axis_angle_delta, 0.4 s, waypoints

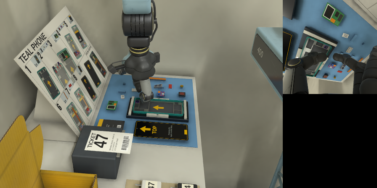R 454 -261 40, -5 -17 -98, 33 -93 15, 15, tips 0 -20 158, 30 123 159, 0 18 161, -30 123 159. Camera 475 609 618, -2 -83 -55, -100 1 2

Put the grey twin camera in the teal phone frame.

position: -1.2 -1.6 -0.1; rotation: 0.07 -0.08 0.99 25.7; gripper: 1.5; thumb: 0.0 0.0 0.0; index: 0.0 0.2 -0.2; middle: 0.0 0.0 0.0; ring: 0.0 0.2 -0.2
